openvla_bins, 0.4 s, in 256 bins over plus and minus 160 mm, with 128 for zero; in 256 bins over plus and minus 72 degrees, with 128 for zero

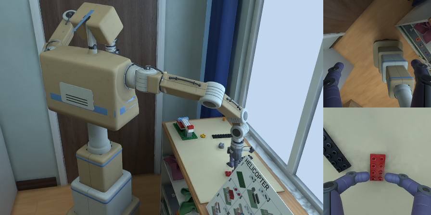R 353 312 1473, -3 89 46, -3 46 -89, 25, tips 0 -21 130, 0 21 130. L -308 -210 1834, -3 89 46, 89 24 -40, 126, tips 0 75 146, 0 -74 147. Base. Camera 1857, 3 -88 -46

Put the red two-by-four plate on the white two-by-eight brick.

127 142 134 128 128 128 50 128 128 128 128 128 128 128 128 128 128 128 128 255 128 128 128 128 128 128 128 128 128
